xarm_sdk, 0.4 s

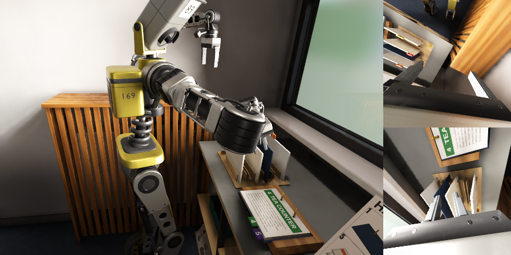R 375 -289 203, 48 9 -87, -84 33 -43, 28. L 374 150 468, 0 0 -100, 0 100 0, 110. Base. Camera -180 -840 590, 39 83 -39, 91 -41 4
right.set_servo_cartesian([374.8, -289.3, 202.7, -153.9, 13.4, -104.9])
right.set_gripper_position(219)
left.set_servo_cartesian([374.2, 150.2, 467.5, 180.0, 0.1, -179.9])
left.set_gripper_position(850)
base.move(0.0, 0.0, 0.0)

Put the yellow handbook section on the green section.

right.set_servo_cartesian([372.1, -187.6, 221.3, -172.5, 15.8, -106.0])
left.set_servo_cartesian([374.3, 150.3, 467.5, 180.0, 0.0, -179.9])
